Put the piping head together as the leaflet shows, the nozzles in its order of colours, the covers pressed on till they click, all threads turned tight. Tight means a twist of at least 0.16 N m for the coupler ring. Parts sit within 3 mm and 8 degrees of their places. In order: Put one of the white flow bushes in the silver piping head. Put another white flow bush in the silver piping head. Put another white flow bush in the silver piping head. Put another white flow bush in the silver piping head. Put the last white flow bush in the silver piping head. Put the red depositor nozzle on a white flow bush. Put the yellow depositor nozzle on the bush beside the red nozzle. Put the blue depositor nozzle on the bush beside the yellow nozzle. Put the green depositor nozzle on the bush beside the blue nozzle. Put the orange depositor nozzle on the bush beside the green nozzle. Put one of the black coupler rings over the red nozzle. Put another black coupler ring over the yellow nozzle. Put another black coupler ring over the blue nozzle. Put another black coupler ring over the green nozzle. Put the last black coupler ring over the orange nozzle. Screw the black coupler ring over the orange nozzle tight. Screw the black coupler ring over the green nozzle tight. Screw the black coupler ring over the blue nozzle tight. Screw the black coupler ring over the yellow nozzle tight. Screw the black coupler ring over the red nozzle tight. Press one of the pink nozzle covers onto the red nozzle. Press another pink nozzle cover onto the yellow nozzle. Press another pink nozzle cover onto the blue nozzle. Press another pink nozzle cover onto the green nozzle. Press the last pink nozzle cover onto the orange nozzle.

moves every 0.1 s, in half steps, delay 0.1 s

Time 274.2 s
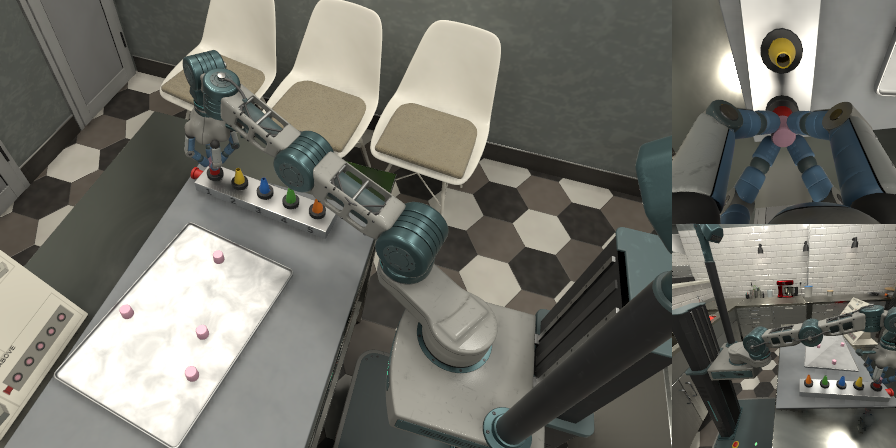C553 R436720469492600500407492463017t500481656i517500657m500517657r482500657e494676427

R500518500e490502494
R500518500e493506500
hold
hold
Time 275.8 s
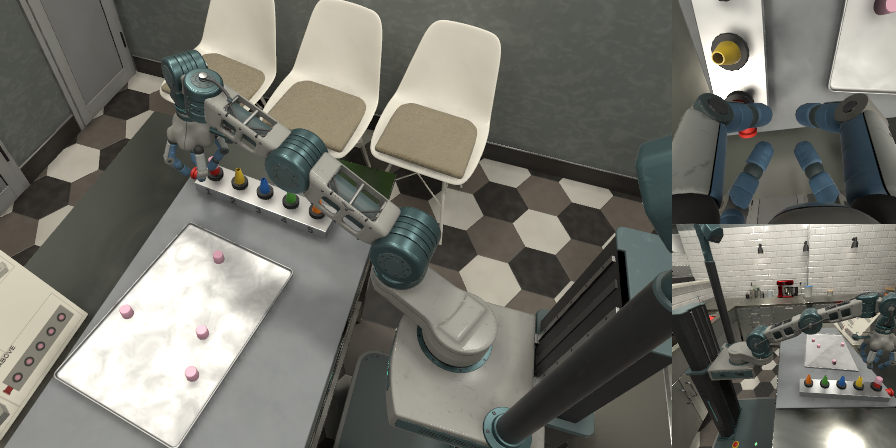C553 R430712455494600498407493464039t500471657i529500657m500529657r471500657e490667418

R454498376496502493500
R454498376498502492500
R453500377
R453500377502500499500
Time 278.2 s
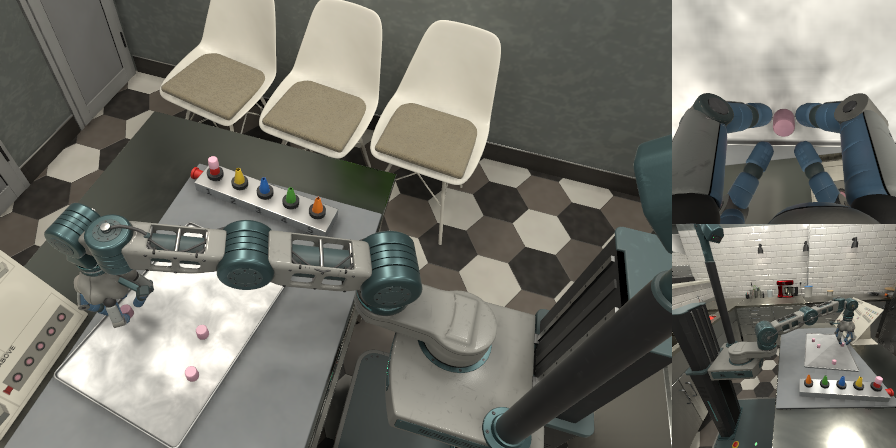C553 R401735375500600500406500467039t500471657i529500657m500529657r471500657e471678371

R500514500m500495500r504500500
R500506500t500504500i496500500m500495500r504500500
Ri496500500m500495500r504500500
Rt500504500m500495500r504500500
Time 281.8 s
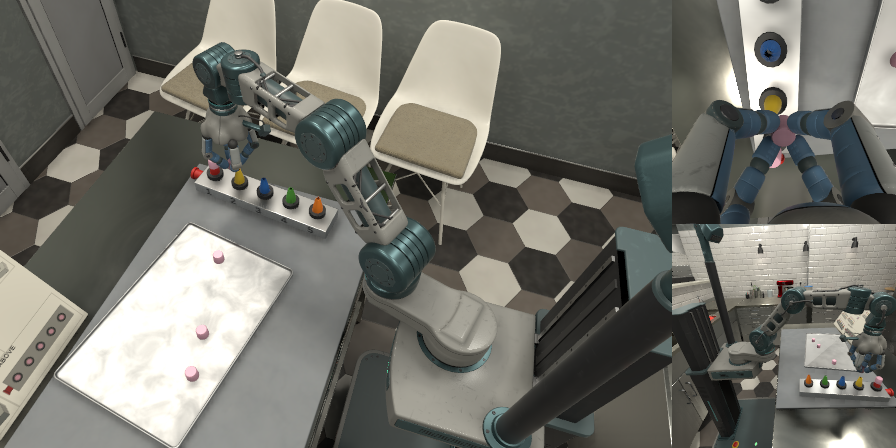C553 R451711460500600500407500464018t500481656i518500656m500518657r481500657e505644412

R505548509
R500534500
hold
hold
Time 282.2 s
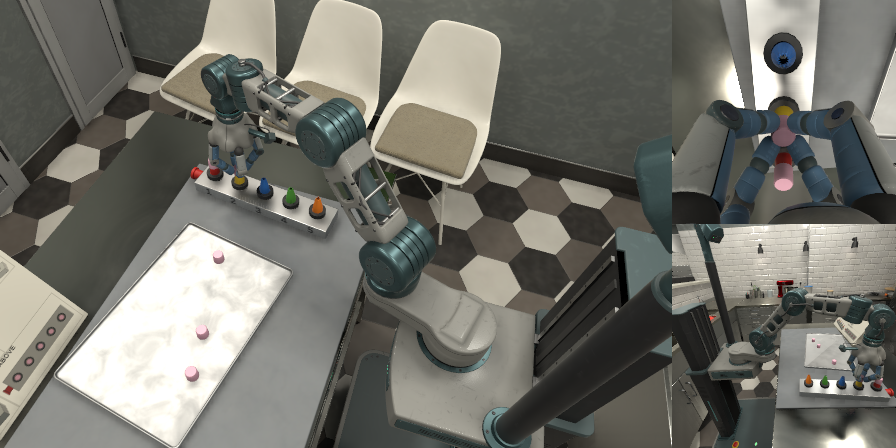C553 R452719462500600500407500464018t500481656i518500656m500518657r481500657e506645415

hold
hold
R500504500
R500508500
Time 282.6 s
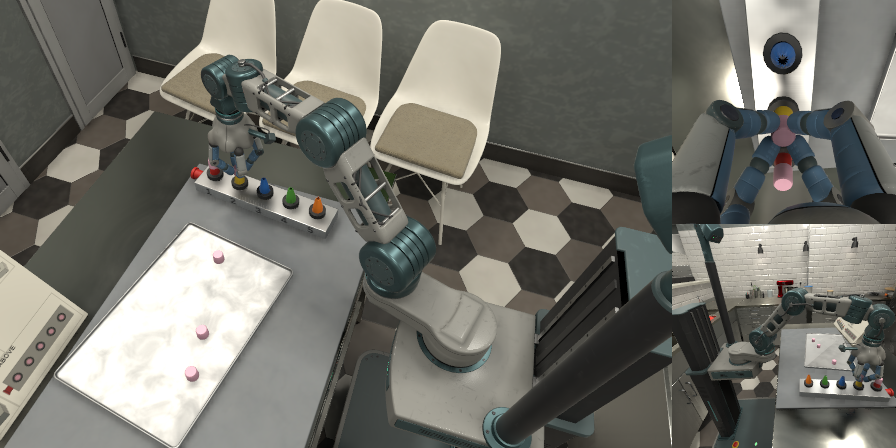C553 R452719462500600500407500464018t500481656i518500656m500518657r481500657e506645414

R500510500
R500510500
R500510500
R500512500m499468479r530500480
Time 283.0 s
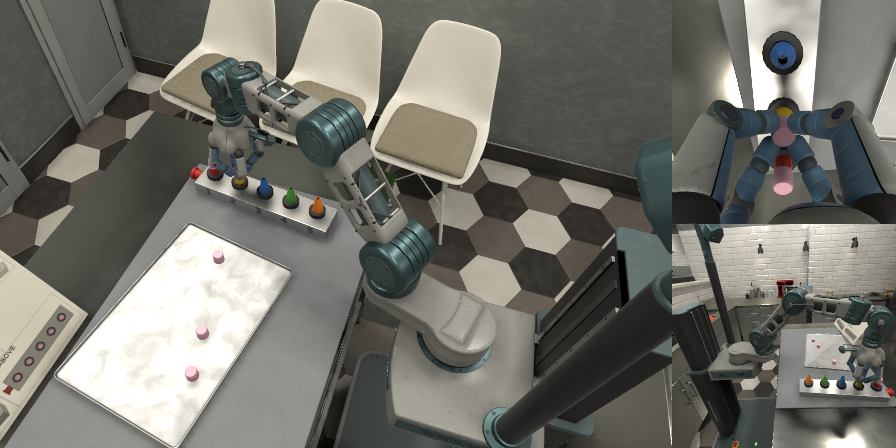C553 R452720462500600500407500464018t500481656i518500656m500518657r481500657e506645414

R500516500
R500520500m499469479
Rt500519490m499469480
hold
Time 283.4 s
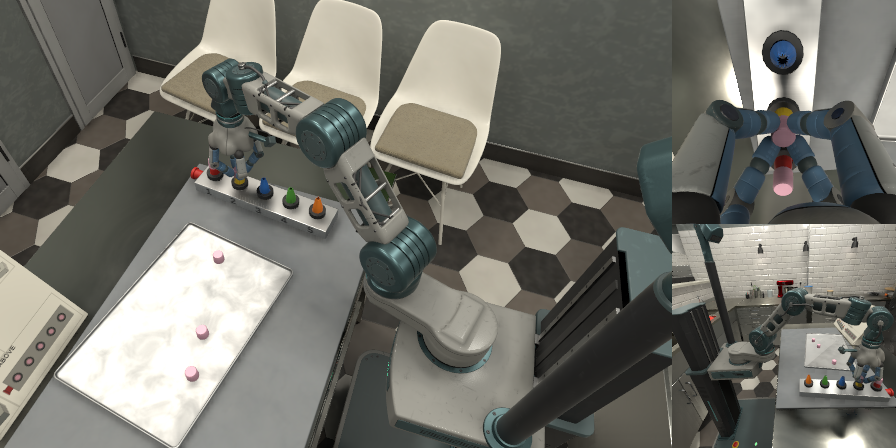C553 R452721462499600501407499464017t500481656i518500656m500517657r481500656e506645414

hold
R502508499t500511495i483500491m500482490r517500491
R502500499t500501499i498500499m500498499r502500499
R501498502t500498500i502500500m500502500r498500500
Rt500496500i504500500m500503500r497500500
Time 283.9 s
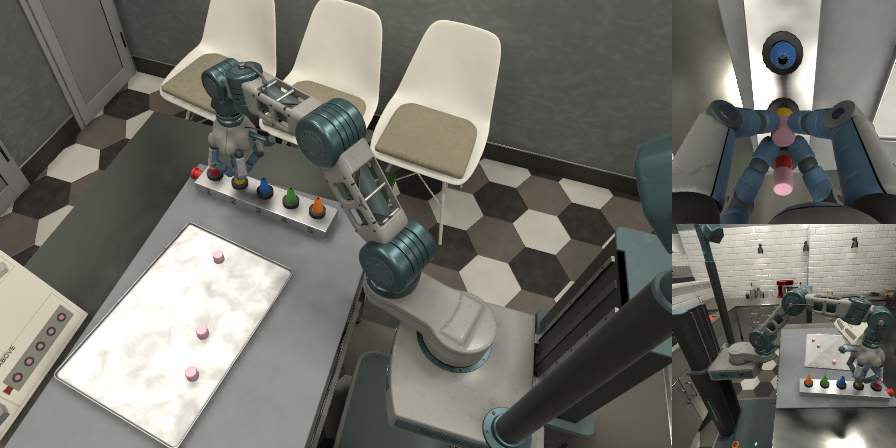C553 R452720462500600500407500464020t500480657i519500656m500519657r480500657e506645414

R500494500t500493500i507500500m500509500r493500500
R501486497t500492500i509500500m500510499r492500500
R498472485t500495501i507500501m500507500
R495464468r497500500
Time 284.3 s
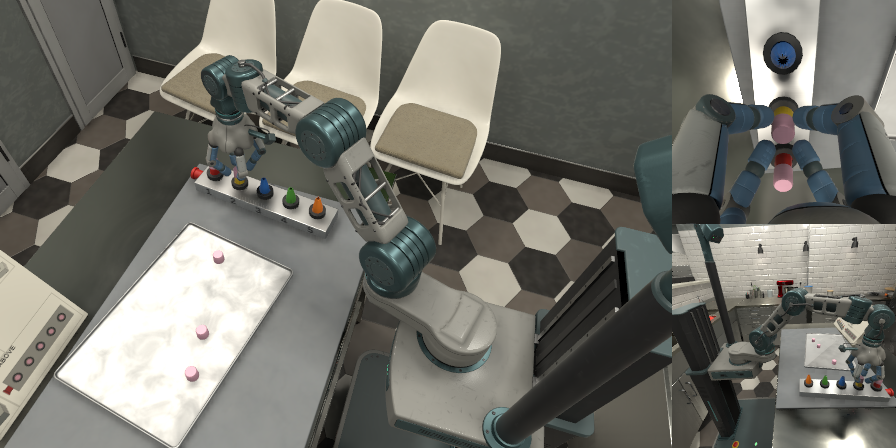C553 R452718462500600500407500464037t500472657i527500657m500528657r473500657e506645414

R490468434
R485478405
R481488386
R482496381
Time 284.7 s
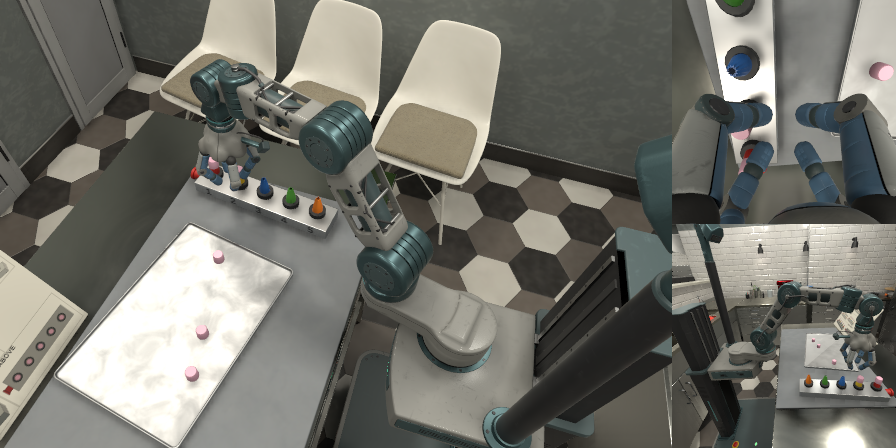C553 R449712446499600500407500464039t500471657i529500657m500529657r471500657e507639405

R482506381
R483518385
R485536398
R487552417
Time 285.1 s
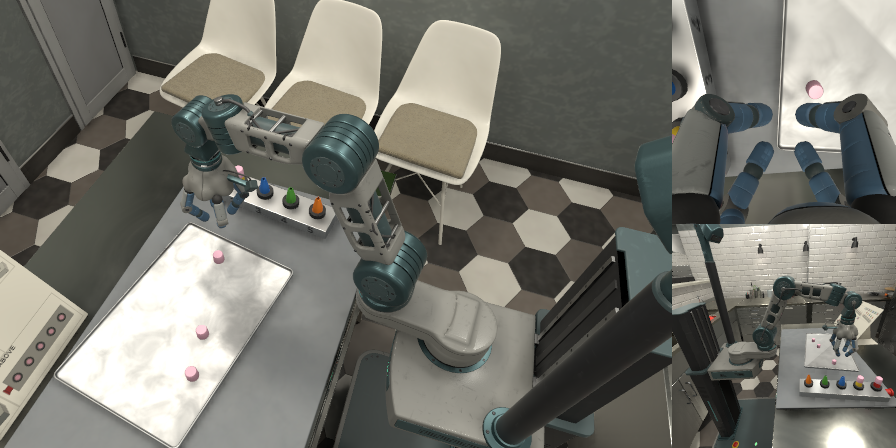C553 R446715420500600501407500464039t500471657i529500657m500529657r471500657e509634390

R493558451
R497554479
R501532495
hold
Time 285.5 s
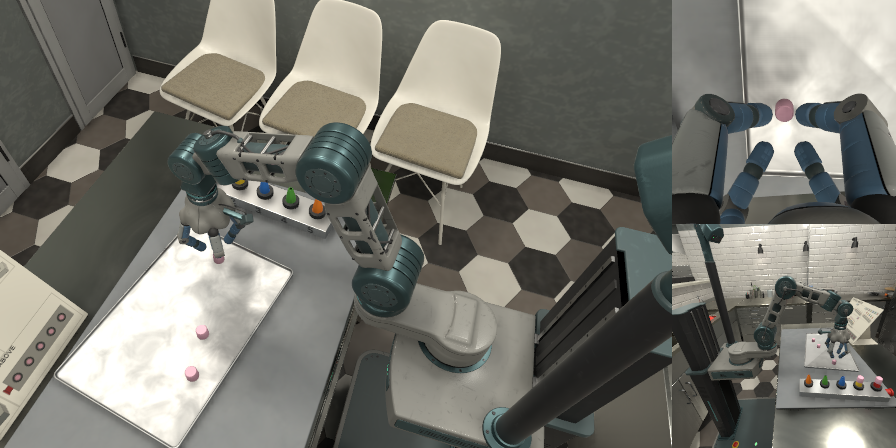C553 R444727411500600500407500464039t500471657i529500657m500529657r471500657e507634385

R500500500
hold
R500504500
R502520499
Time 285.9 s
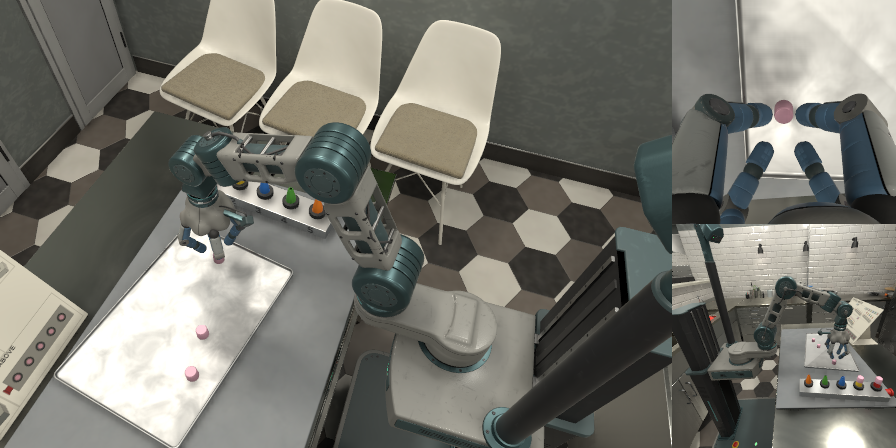C553 R444727411500600500407500464039t500471657i529500657m500529657r471500657e506634385

R500540500
R500548500
R500542500t500505500i496500500m500495500r504500500
R500528500
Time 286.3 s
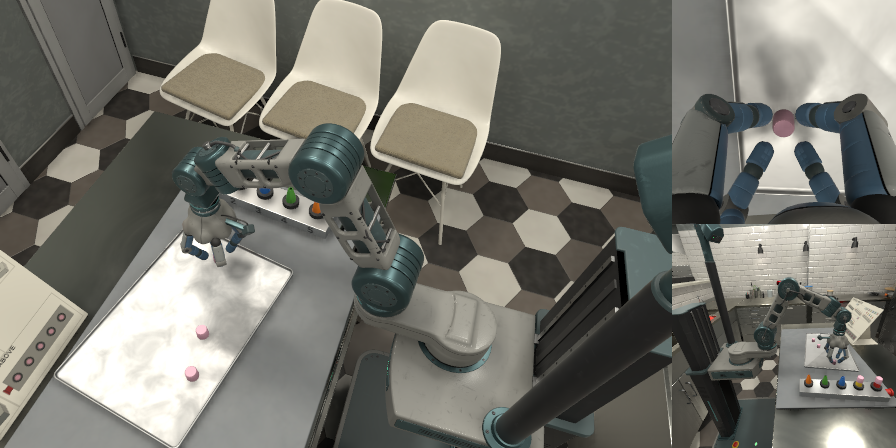C553 R445735411500600500407500464039t500471657i529500657m500529657r471500657e504636386

R500514500t500505500i495500500
Rt500505500i495500500m500495500r504500500
R500500500t500505500i495500500m500495500
Rt500505500i495500500r504500501
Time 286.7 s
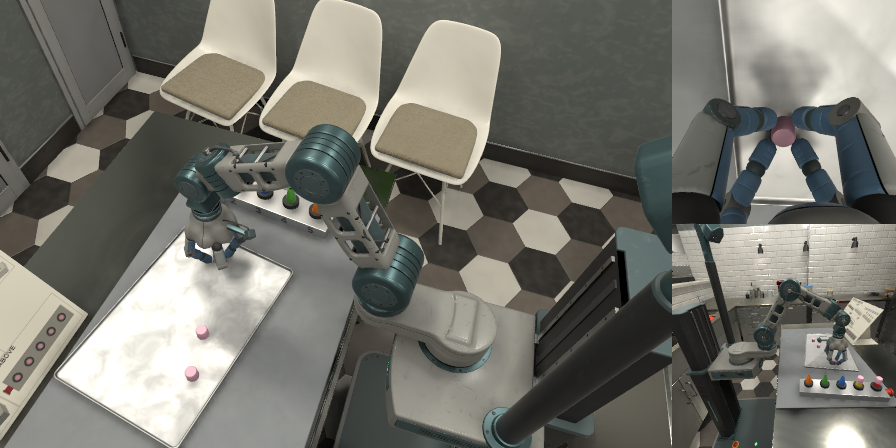C553 R445738411500600500407500464026t500478658i523500657m500523657r476500657e502637387

Rt500505500i495500500m500495500r504500501
Rt500500499i495500500m500501500r504500500
Rt500502499i499500500m500498499r502500499
R500498500t500510495i488500494m500486493r513500493
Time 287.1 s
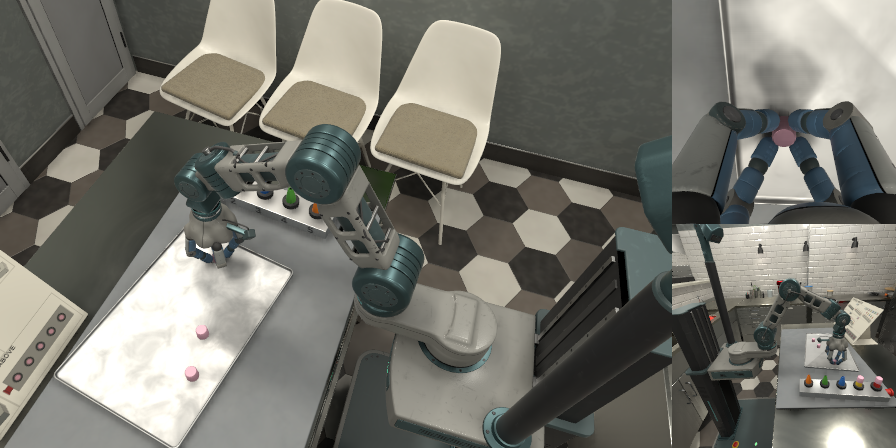C553 R445738411500600500407500464023t500480658i519500658m500522658r478500658e502637387

R500476500t500518491i477500486m500474486r525500486
R501450502t500522487i469500479m500467479r532500480
R505420509t500521488
R511402519i471500481
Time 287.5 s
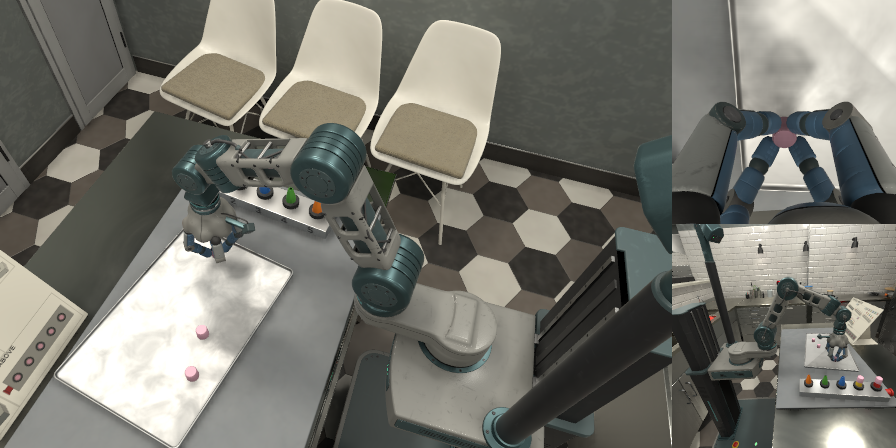C553 R445731411500600500407500464018t500483656i517500656m500520657r480500657e505635386

R521404536
R532416556
R542440577
R552462595
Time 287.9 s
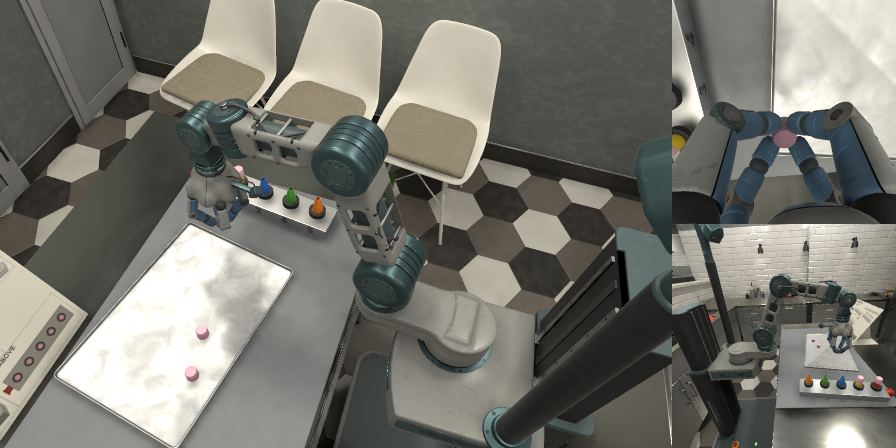C553 R450711420499600500407499464018t500483656i517500656m500520657r480500657e513632387

R556482602499500498500
R557496603
R554506598
R552512590
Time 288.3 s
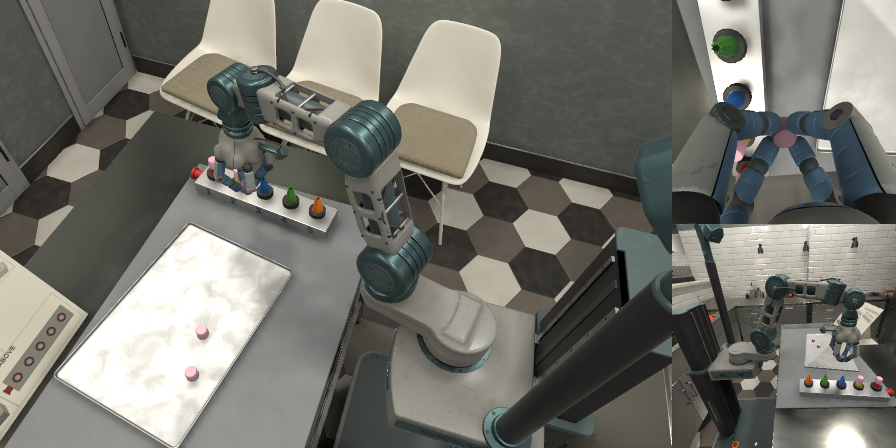C553 R462708442500600500407500464018t500483656i517500656m500520657r480500657e518632397

R538522566
R523532540
R510542517
R503546505
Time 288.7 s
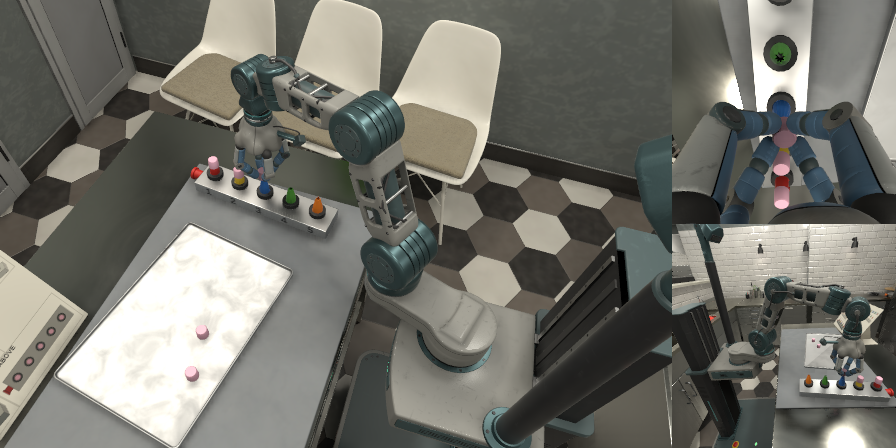C553 R469712454500600499407500463018t500483656i517500656m500520657r480500657e520633405

R500530500
hold
R499500498
hold
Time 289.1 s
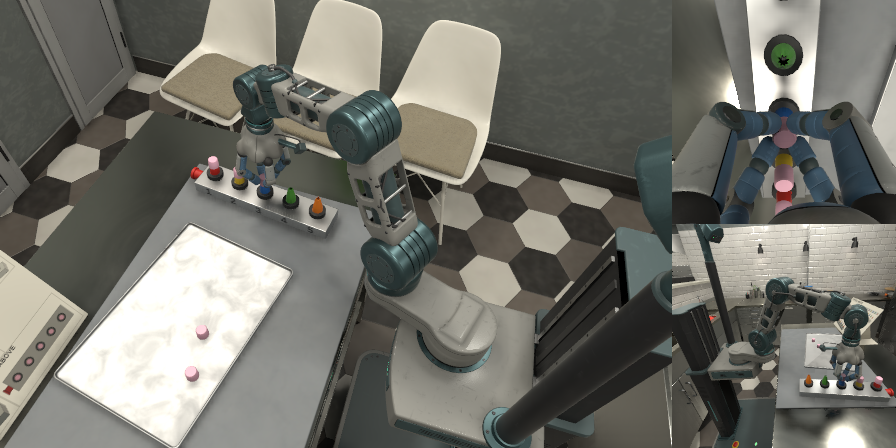C553 R469719455500600500407500464018t500483656i517500656m500520657r480500657e519634406

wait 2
R500502500
R501506502
R501508502
R501508502
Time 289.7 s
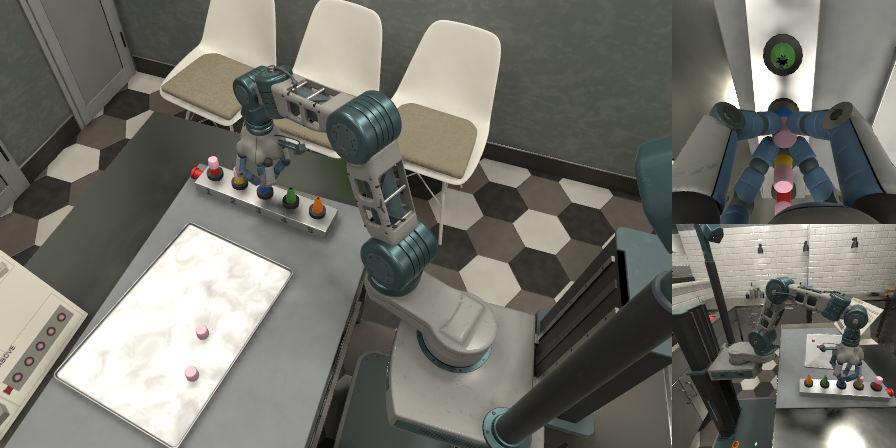C553 R469719455500600500407500463018t500483656i517500656m500520657r480500657e519634407

R502510499
R502512499
R500514500
R500518500
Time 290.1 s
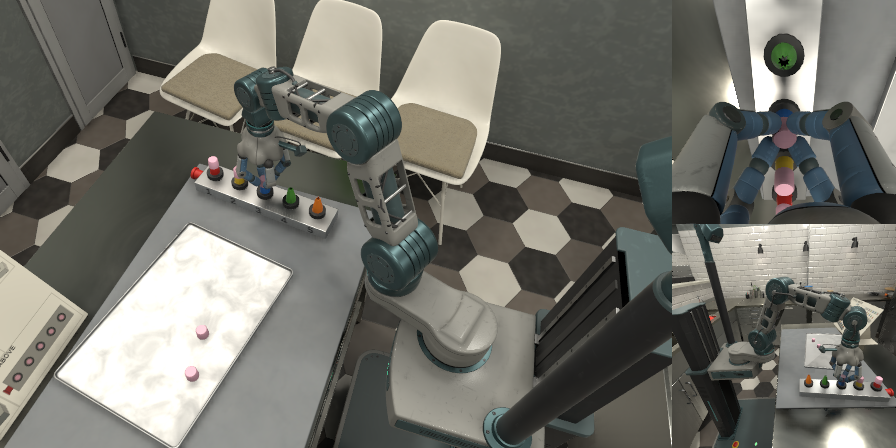C553 R469720455500600500407500464018t500483656i517500656m500520657r480500657e519634407

R500520500t500519489i471501481m499468480r531501480
hold
Rt500521488r530500481
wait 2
R502508499t500511495i484500492m500483492r516500492
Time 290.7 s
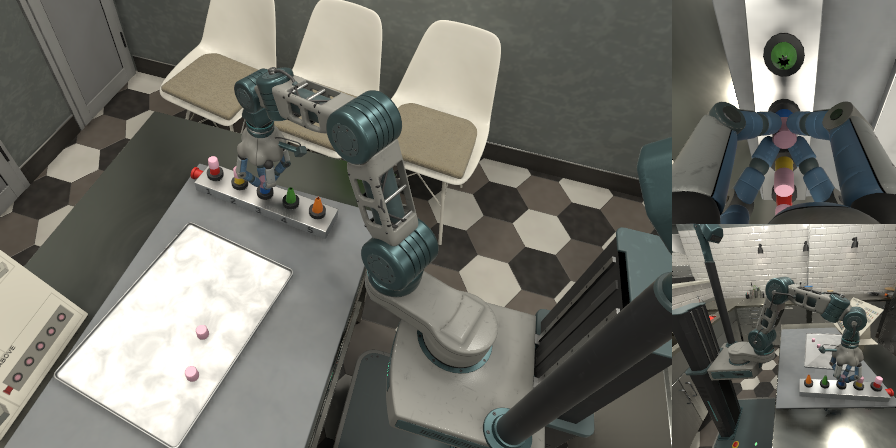C553 R469721455499600500407500463017t500483656i517500656m500519657r481500656e518634407

R502500499t500499500i501500500m500499500r501500500
R502500499t500498500i502500500m500502500r498500500
R502498499t500496500i504500500m500504500r496500500
R500494500t500491500i509500500m500508500r492500500
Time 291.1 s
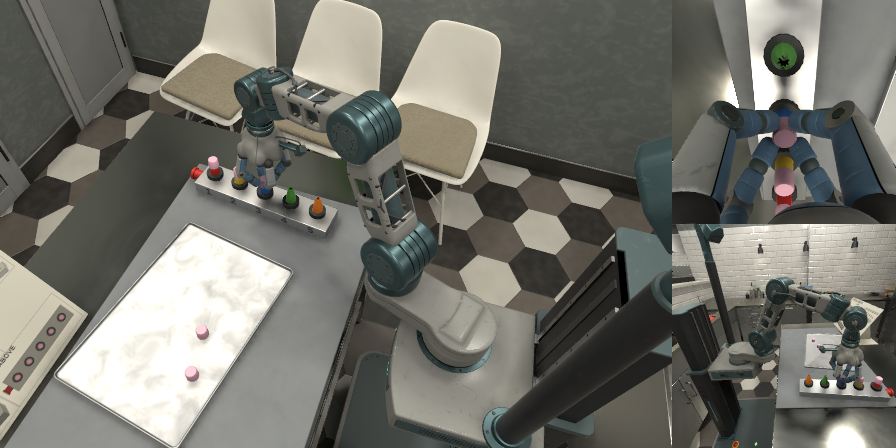C553 R469720455500600500407500464022t500481657i520500657m500522657r478500657e519634407

R499486498t500491500i509500500m500509500r491500500
R496474486m500505500r495500500
R491464468
R481468435e500486452
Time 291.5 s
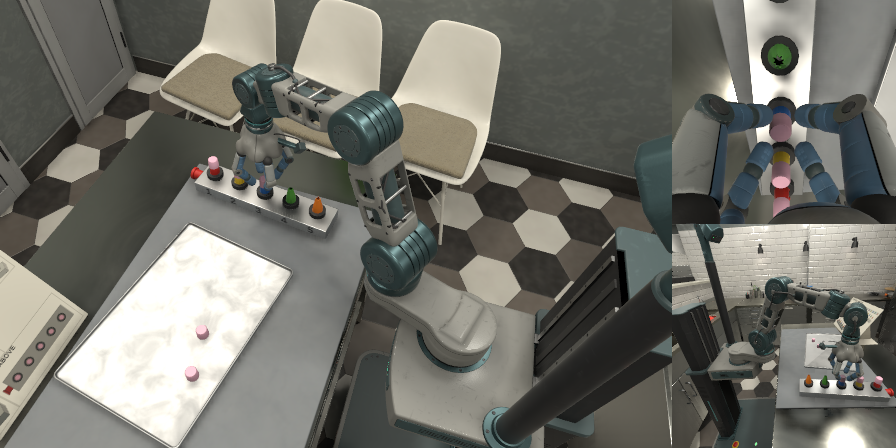C553 R469716453500600500407500464039t500472657i528500657m500530657r470500657e519634405

R470478404
R464488385
R466494381
R466498381
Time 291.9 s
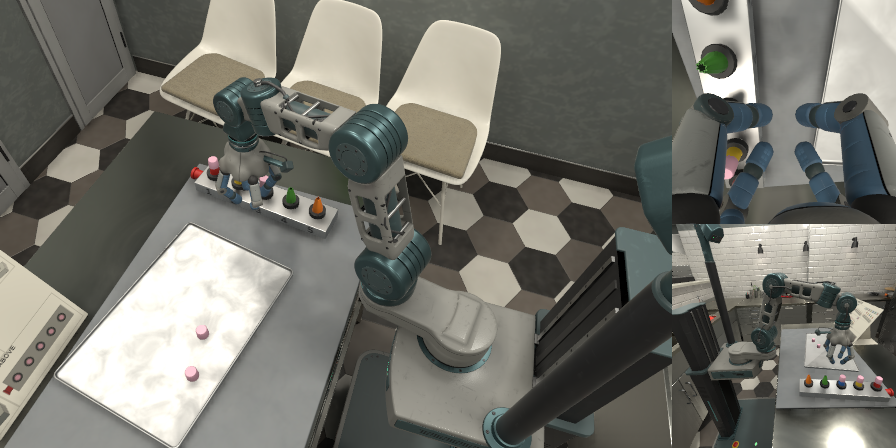C553 R462712432500600500407500464039t500471657i529500657m500530657r470500657e520630393

R464500380
R464500380
R466500381
R466500381
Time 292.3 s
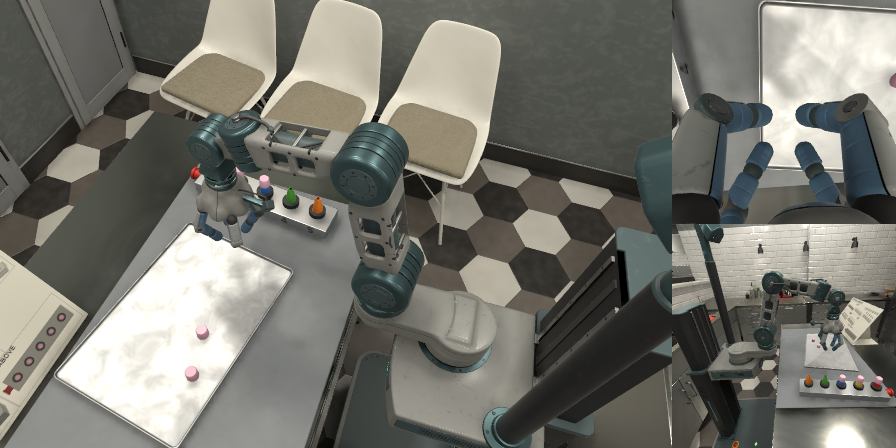C553 R455712406500600500407500464039t500471657i529500657m500530657r470500657e519629380

R465502382
R465508382
R466518384
R470536395
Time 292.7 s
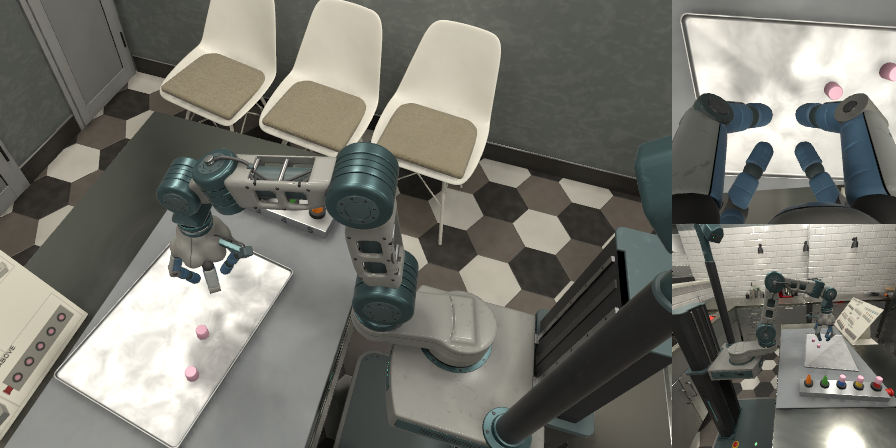C553 R447713380500600500407500464039t500471657i529500657m500530657r470500657e516629369

R475552415
R485558449
R494554478
R500534496
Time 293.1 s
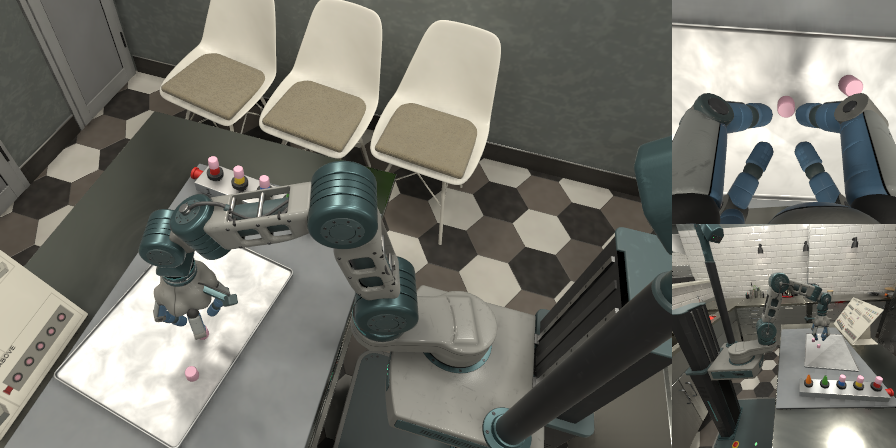C553 R443724364501600500407501464039t500471657i529500657m500530657r470500657e510631362

R500512500
hold
hold
hold
hold
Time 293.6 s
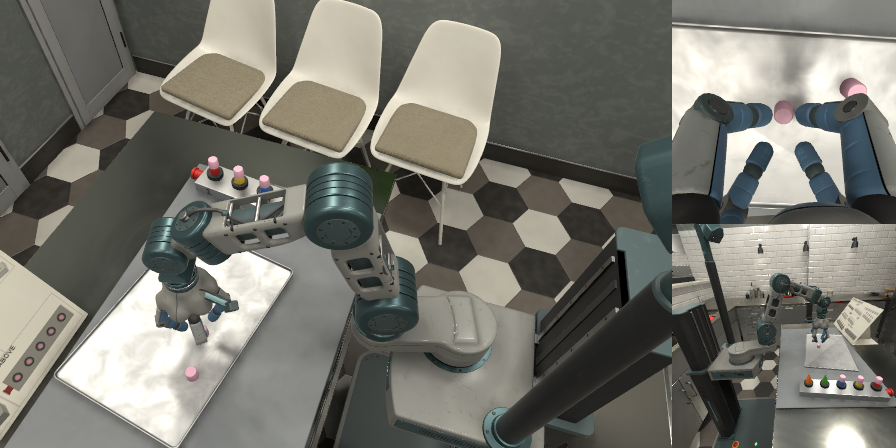C553 R443727364500600500407500464039t500471657i529500657m500530657r470500657e508631362

R500520500
R501542502
R501550502
R500542500t500503500i496500500m500495500r504500500
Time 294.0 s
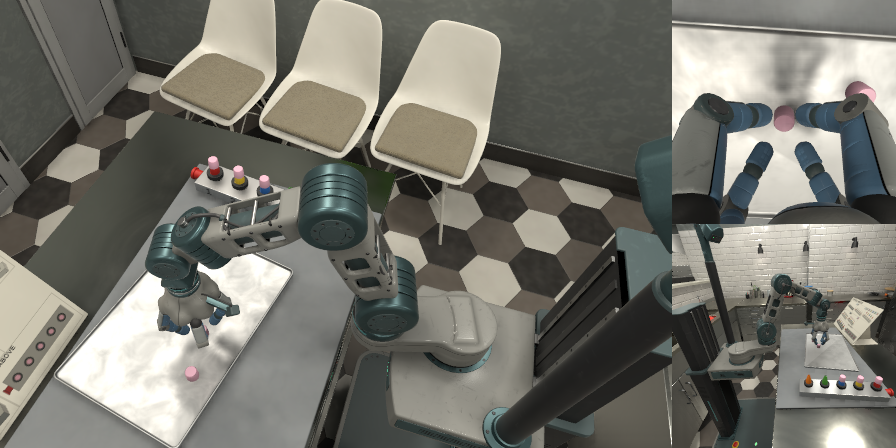C553 R443733364500600500407500464039t500471657i529500657m500530657r470500657e506632362

R500528500
R500514500t500504500m500495500r504500500
Rt500504500i496500500m500495500r504500500
Rm500495500r504500500
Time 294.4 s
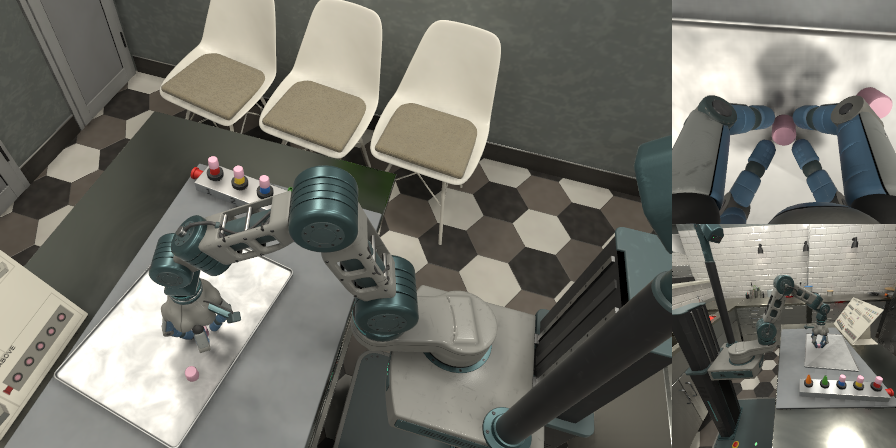C553 R442738364500600500407500464031t500475657i525500657m500525657r474500657e503634362

Rt500504500i496500500m500495500r504500500
Ri496500500m500495500r504500500
Rt500504500m500495500r504500500
Rt500499500i496500500m500500499r504500500
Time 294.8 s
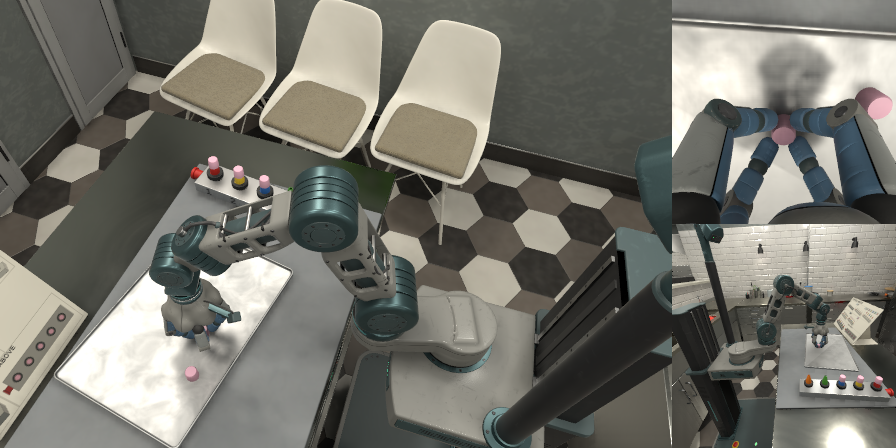C553 R443738364500600500407500464022t500479657i521500657m500520658r479500657e503634362

Rt500503498i494500497m500492496r506500497
Rt500512494i483500491m500480489r518500490
Rt500519490i472500483m500470482r528500483
Rt500520489i471500481m500469480r530500481
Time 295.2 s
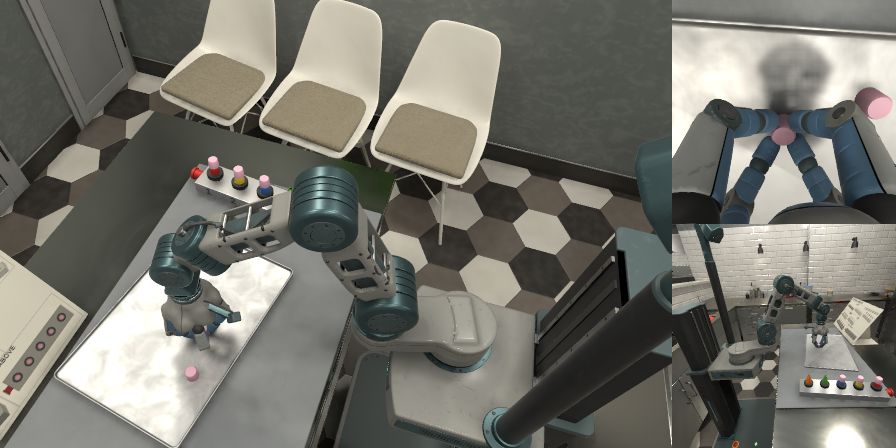C553 R443738364500600500407500464019t500480656i519500656m500518657r481500657e503634362

hold
Ri472500482
Rt500518490
Rt500514493i478500487m500476486r522500487
Rt500505498i492500496m500492496r508500496
R500498500t500499500i501500500m500501500r499500500
Rt500497500i503500500m500503500r497500500
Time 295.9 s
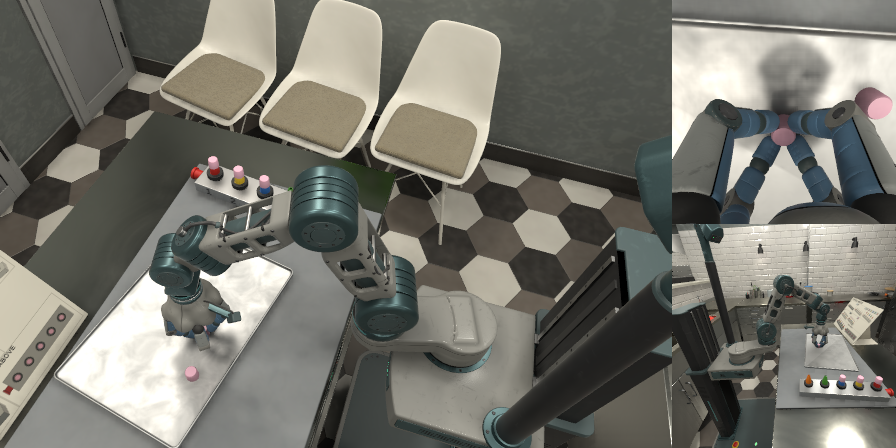C553 R443738364500600500407500464018t500481656i519500656m500518657r481500656e503634362

R500494500t500495500i505500500m500505500r495500500
R500478500t500492500i508500500m500510500r492500500
R501458502t500494501i507500501
R501450502m500506500
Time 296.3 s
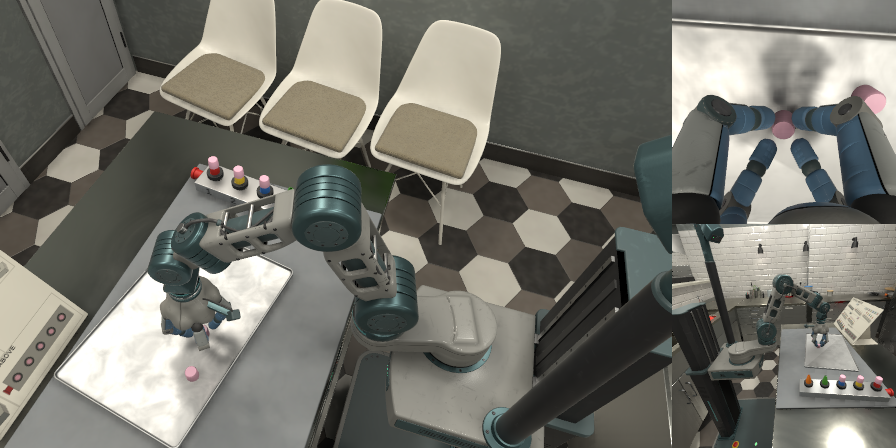C553 R442735364500600500407500464033t500473656i525500656m500525657r474500657e504633362

R500456500m500502500
R500474500
R500492500
hold
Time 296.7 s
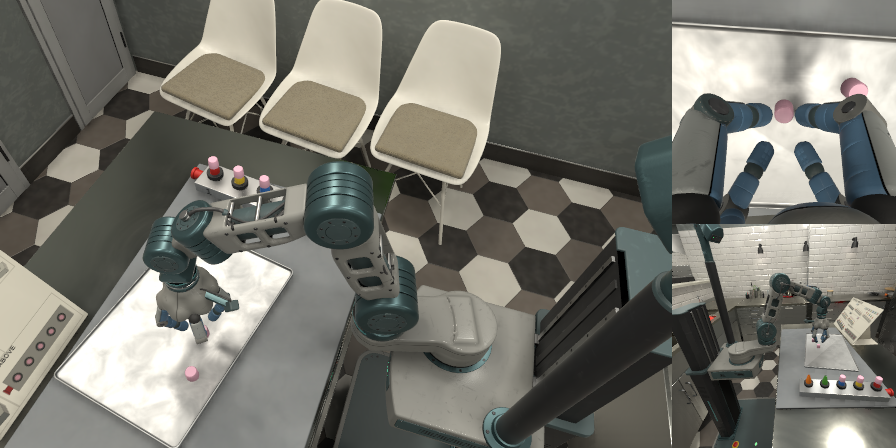C553 R443727364500600500407500464039t500471657i528500657m500529657r472500657e508631362

R500500500
R500504500
R502522499
R502540499
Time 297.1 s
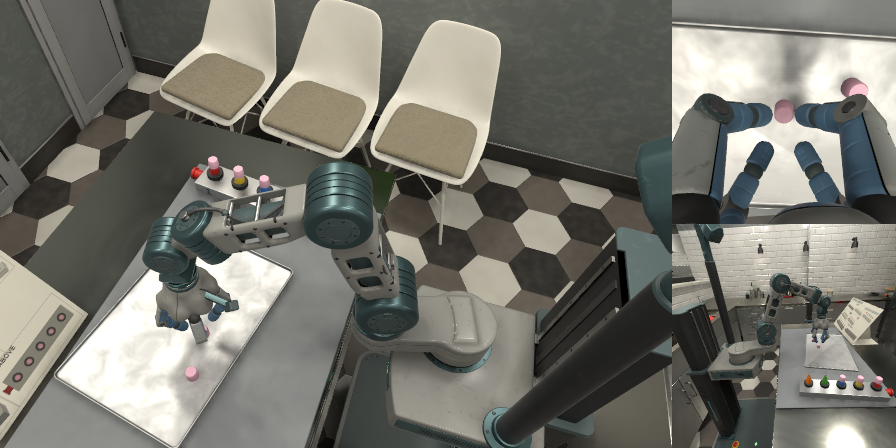C553 R443728364500600500407500464039t500471657i528500657m500529657r472500657e508631362

R502546499
R501542502t500504500i496500500m500496500r504500500
R501530502
R500514500t500504500i495500500m500496500
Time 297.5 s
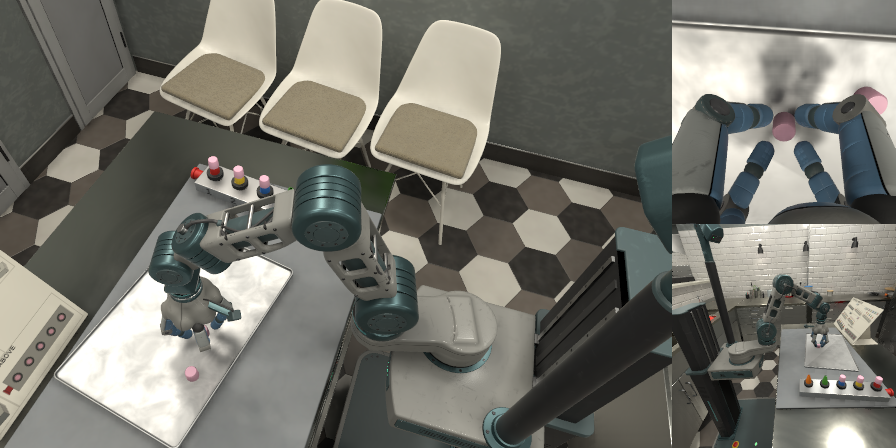C553 R443737364500600500407500464035t500473657i527500657m500527657r473500657e504633362

Rt500504500i496500500m500496500r504500500
Rt500504500i496500500m500496500
R500500500t500504500i495500500m500496500r504500500
Rt500504500m500496500r504500500
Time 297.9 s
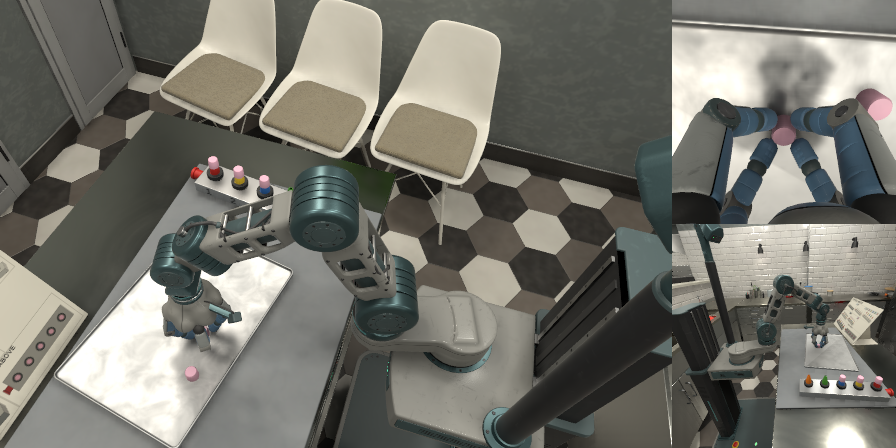C553 R443738364500600500407500464026t500478657i522500657m500523657r477500657e503634362

Rt500504500i495500500m500496500
Rt500499500i500500501m500498500r499500500
R501496502t500507496i488500494m500489494r511500494
R501474502t500515492i477500486m500477487r523500487
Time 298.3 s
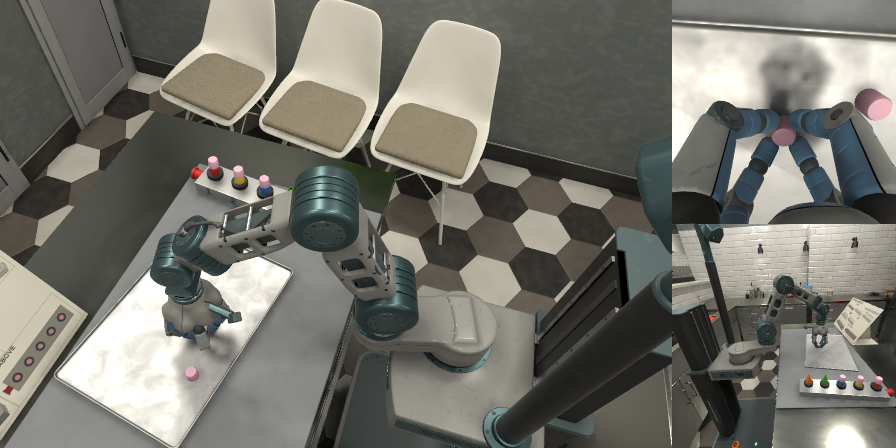C553 R443738364500600500407500464022t500480657i520500658m500521658r479500657e503634362

R501448502t500520488i469500479m500469480r531500481
R505418509t500519489m500471481
R511400524i471500481r529500482
R521402545t500518490
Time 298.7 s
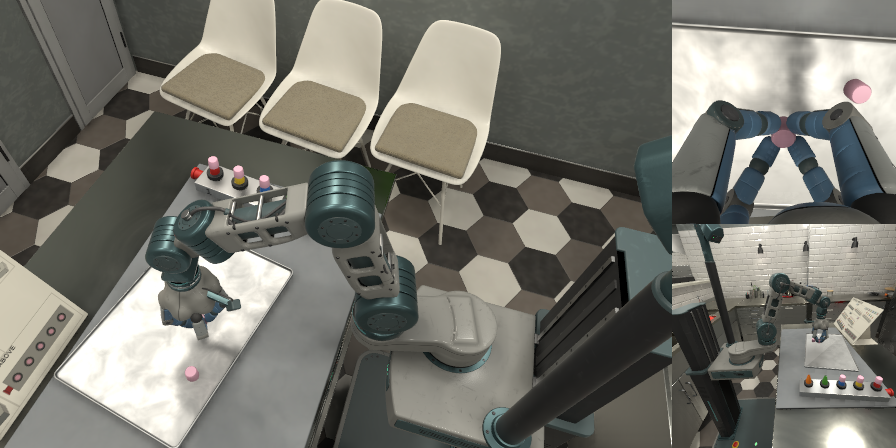C553 R443727365500600500407500464017t500482656i517500656m500518656r481500656e509631362

R532418564
R544444585
R551464600e541492527
R555482607
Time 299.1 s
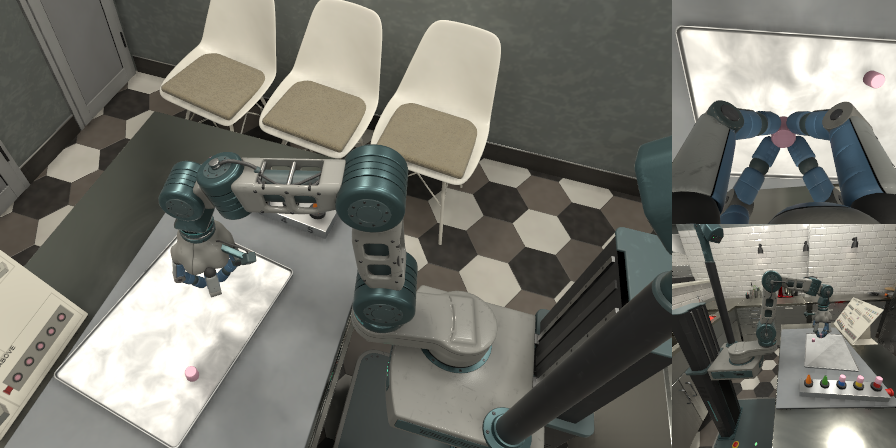C553 R451709381499600500407499464017t500482656i517500656m500518656r481500656e520628368

R555494607
R556500609
R556500609
R555500607
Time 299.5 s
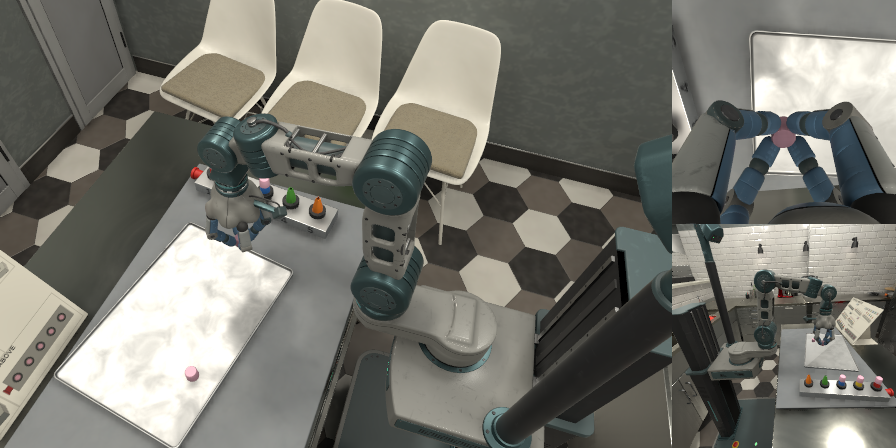C553 R463707404500600499407500464017t500482656i517500656m500518656r481500656e527627375

R556500609
R556502609
R555502607
R553506604
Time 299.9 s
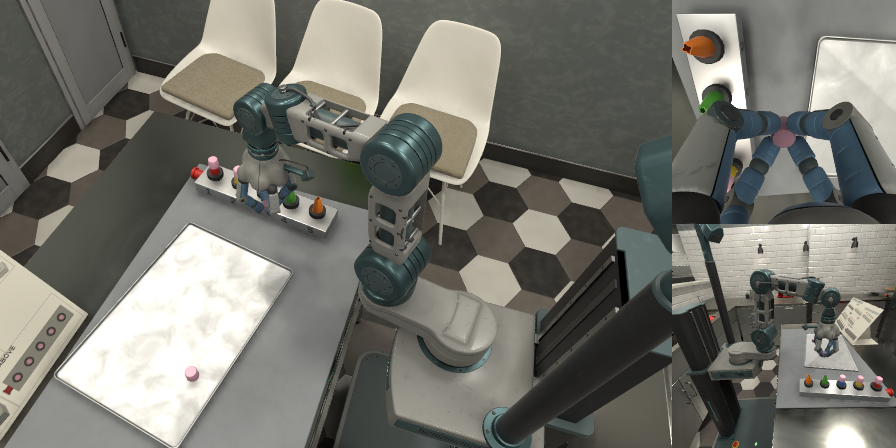C553 R474708425500600499407500463017t500482656i517500656m500518656r481500656e531627384

R549512597
R537522573
R524532546
R509542520
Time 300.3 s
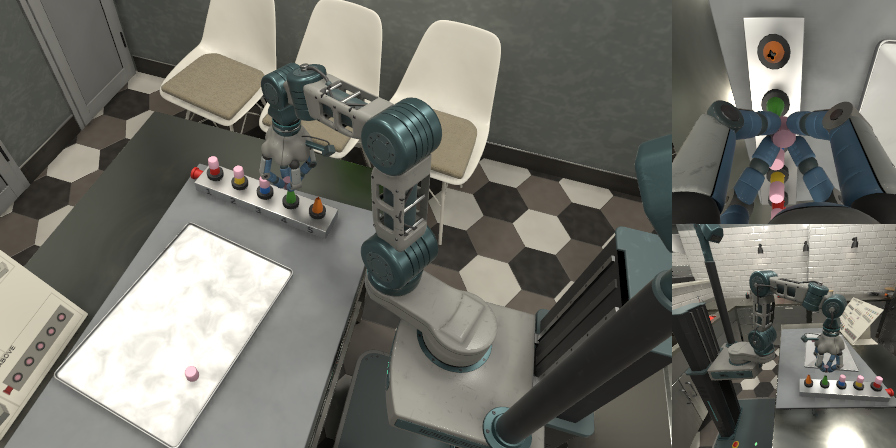C553 R485711446500600499407500464017t500482656i517500656m500518656r481500656e532628395

R503546505
R500530500
hold
hold
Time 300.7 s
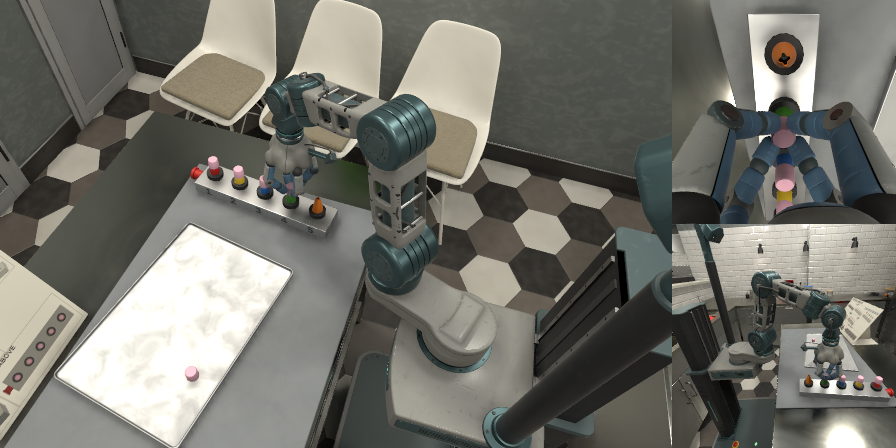C553 R485719448500600500407500463017t500482656i517500656m500518656r481500656e531629398

hold
hold
R500504500
R499508498
R499510498
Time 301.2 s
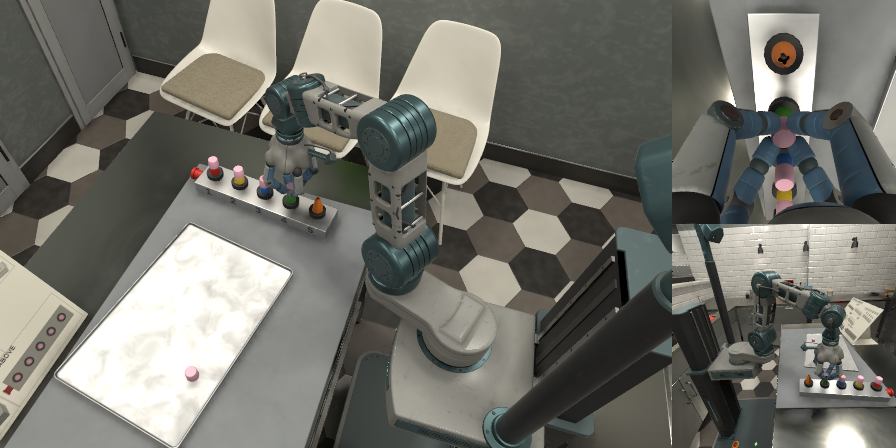C553 R485719448500600500407500464017t500482656i517500656m500518656r481500656e531629398

R500510500
R500510500
R500512500
R500516500
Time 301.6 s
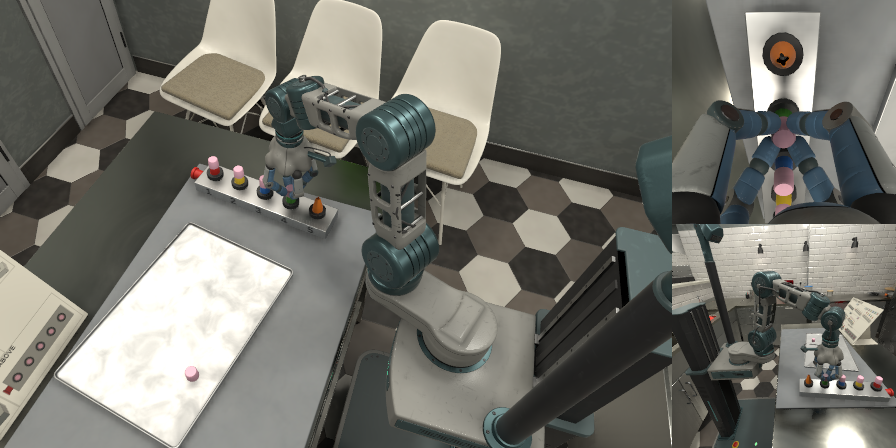C553 R485720448500600500407500464017t500482656i517500656m500518656r481500656e530629398

R500518500
hold
hold
R500508500t500509495i485500492m500485492r515500492
R500500500t500500501i500500501m500500501r501500500
